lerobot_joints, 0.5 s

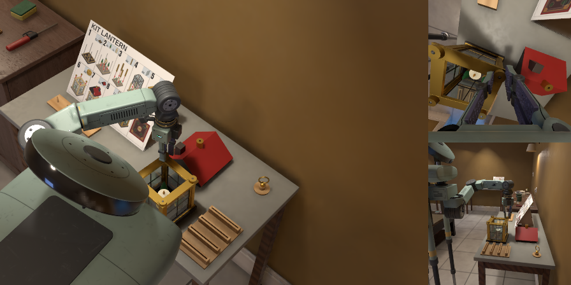R joints -85 110 75 118 65 93 -137, 597 143 177, 0 0 -100, 98 19 0, 22. Torso joints 618. Base. Camera -302 -489 1504, 58 30 -75, 54 -84 8
{"j1.pos": -85.0, "j2.pos": 110.4, "j3.pos": 75.2, "j4.pos": 117.9, "j5.pos": 64.9, "j6.pos": 92.7, "j7.pos": -137.1, "grip.pos": 19, "t1.pos": 618.1, "forward.pos": 0.0, "left.pos": 0.0, "turn_left.pos": 0.0}

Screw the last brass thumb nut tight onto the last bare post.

{"j1.pos": -82.7, "j2.pos": 103.6, "j3.pos": 71.5, "j4.pos": 117.9, "j5.pos": 69.0, "j6.pos": 99.5, "j7.pos": -90.1, "grip.pos": 0, "t1.pos": 618.1, "forward.pos": 0.0, "left.pos": 0.1, "turn_left.pos": 0.0}
